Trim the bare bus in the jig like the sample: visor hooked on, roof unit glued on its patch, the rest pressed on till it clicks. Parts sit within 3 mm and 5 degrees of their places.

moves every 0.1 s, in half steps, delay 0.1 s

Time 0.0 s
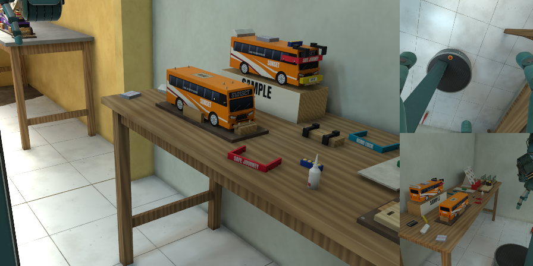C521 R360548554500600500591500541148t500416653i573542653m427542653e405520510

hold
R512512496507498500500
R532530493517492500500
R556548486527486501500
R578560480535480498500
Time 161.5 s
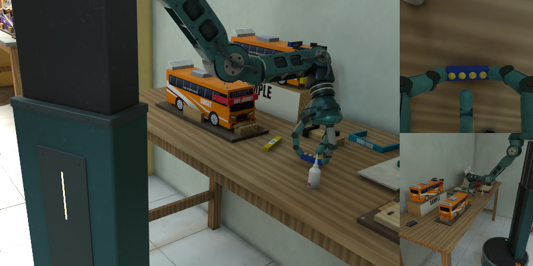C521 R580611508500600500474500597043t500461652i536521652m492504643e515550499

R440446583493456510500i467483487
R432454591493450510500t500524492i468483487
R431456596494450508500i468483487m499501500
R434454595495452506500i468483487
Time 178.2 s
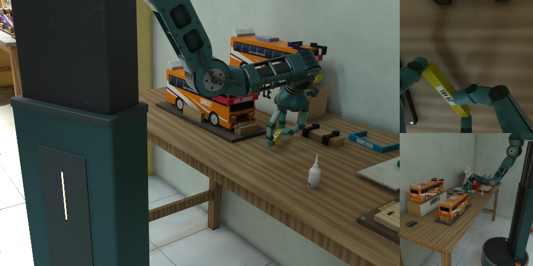C521 R567611536505600506509505401080t500431654i490494634m444532653e504558492

R504482505484484454500
R503486507484484454500
R501488506487482453500
R499492504487482453500
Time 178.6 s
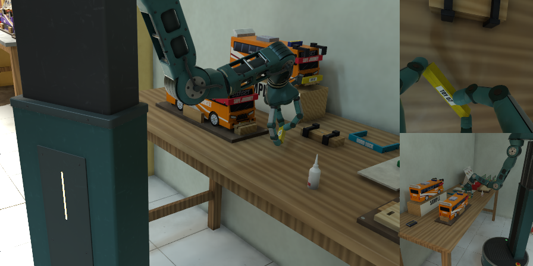C521 R569607536539592498521489403080t500431654i490494634m444532653e492563491

R499496504485482452500
R499502504485482452500
R498508503487484456500
R498516503490488466500
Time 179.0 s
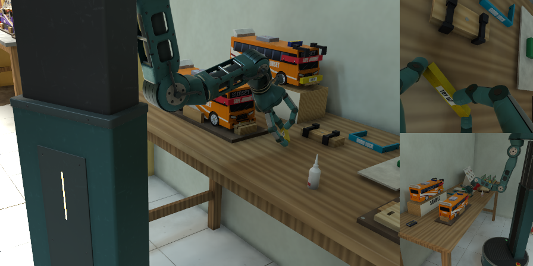C521 R569605537569572496527470408080t500431654i490494634m444532653e480566486

R499522502494492478500
R499516502495494489500
R498508499498498496500
hold
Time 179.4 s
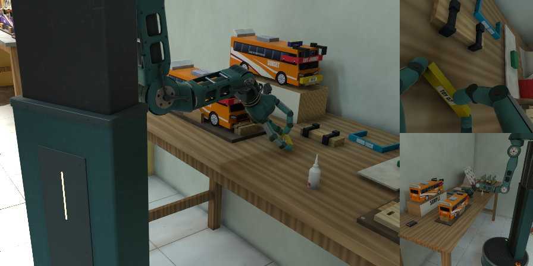C521 R569608538581558498526460412080t500431654i490494634m444532653e475567483

R500500500
hold
R500502500
R500504500
R500506500
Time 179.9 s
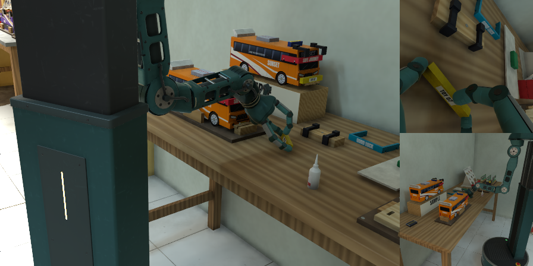C521 R569609538582558498526460412080t500431654i490494634m444532653e475567483

R500506500
R500504500
R500504500
hold
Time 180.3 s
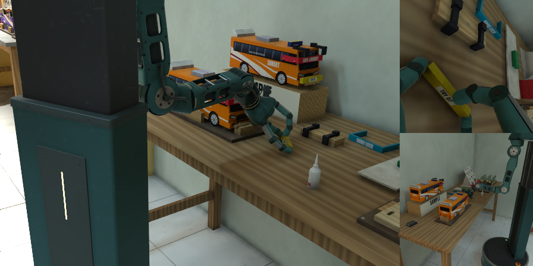C521 R569610538581558498526460412080t500431654i490494634m444532653e475567483

hold
hold
Rt500490499m493504500
Rt500487497m492505499
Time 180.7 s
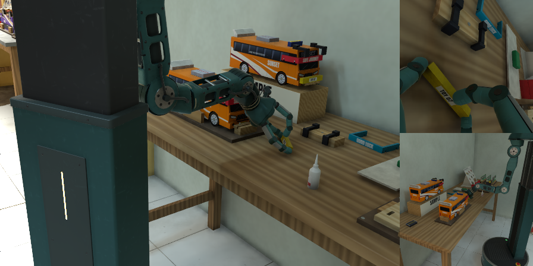C521 R569610538581558498526460412080t500431654i490494634m444533653e475567483

Rt500484495m490506498
Rt500486496m493504499
Rm498501500
Rt500496500m501499501
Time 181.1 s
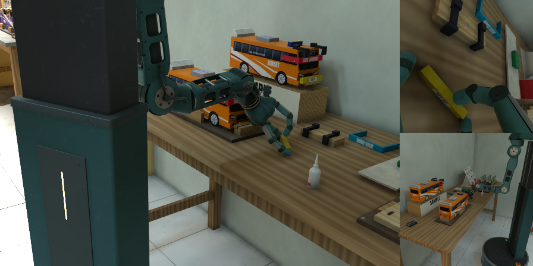C521 R570610538582558498526460412099t500414651i490494634m433539652e475567483

Rt500497500
hold
Rt500496499
Rt500493498
Rt500490496
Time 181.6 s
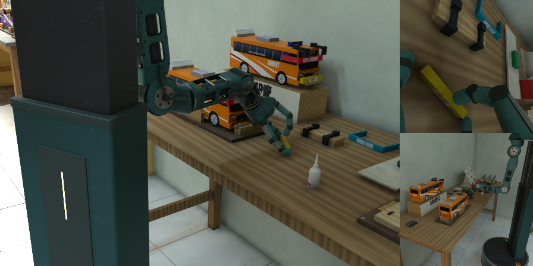C521 R569610538582558498526461412099t500413652i490494634m435537653e475567483

Rt500485492
R499502502t500481488
R499480502494498501500t500483488
R499452502491494499500t500488491
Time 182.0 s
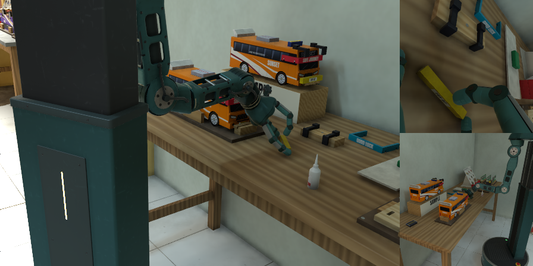C521 R570609538581558498526461412108t500399645i490494634m435537653e475567483

R494434498475478494500t500509506
R486434495457464491500t500520512
R484448495448454490500t500519511
R481464496444450492500t500515507
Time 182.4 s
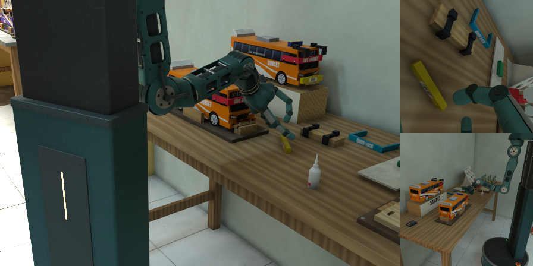C521 R568597538584555501537445425107t500400646i490494634m435537653e475567484

R480476498443446493500t500509503
R480482498445444495500
R482488497446444496500
R486494499448442497500t500501500
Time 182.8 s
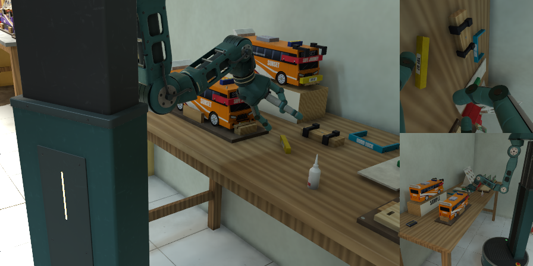C521 R564591537584552513554420473097t500416652i490494634m435537653e476567485

R493498503450442498500
R498504503451442499500
R502510504452440502500
R503514502452438502500
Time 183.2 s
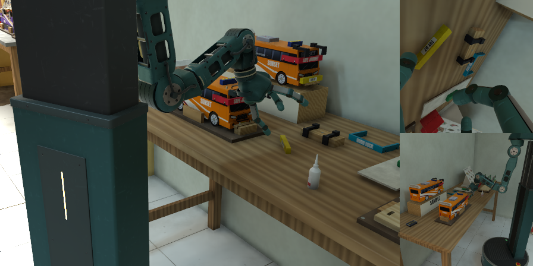C521 R561591538576559528552419528096t500417652i490494634m435537653e479566487

R502518501452440502500
R498520499450440504500
R497520500451440506500
R494520501450442508500
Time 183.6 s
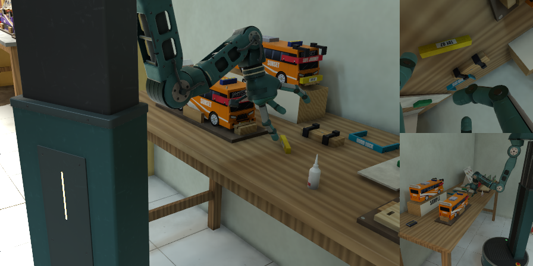C521 R561595538560572536529439574096t500417652i490494634m435537653e484565491

R494514505449442510500
R493510507447442511500
R494506508449444513500
R494504508449446515500
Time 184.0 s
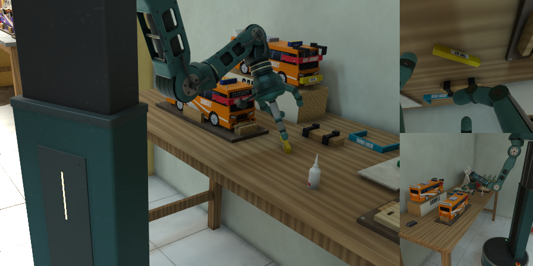C521 R560598538540588527494474596096t500417652i490494634m435537653e489563497

R494508505452450515500
R495516504458458514500
R494530501470472511500
R497536500484484505500
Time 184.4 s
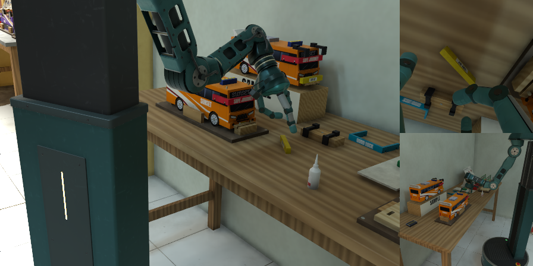C521 R558601539523597505459505591096t500417652i490494634m435537653e493559505

R497526500
hold
R498502499500500500500
hold
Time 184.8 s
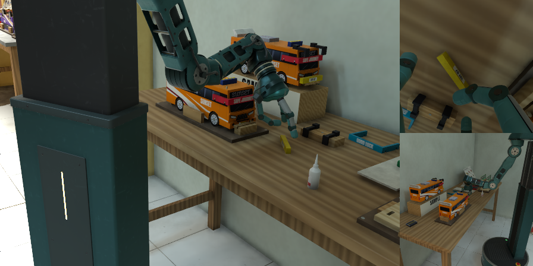C521 R557606539520598499453510587096t500417652i490494634m435537653e493559506

R500502500
R500510500
R501522498
R501532498
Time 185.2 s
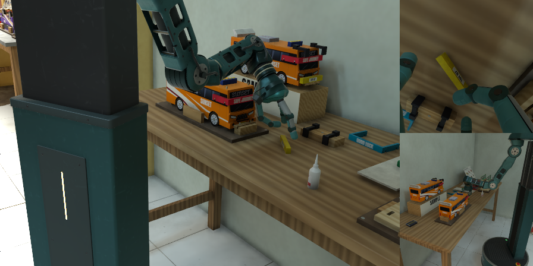C521 R557608539520598499452511587096t500417652i490494634m435537653e493559506

R500536500501502498500
R500534500
R500530500
R500524500
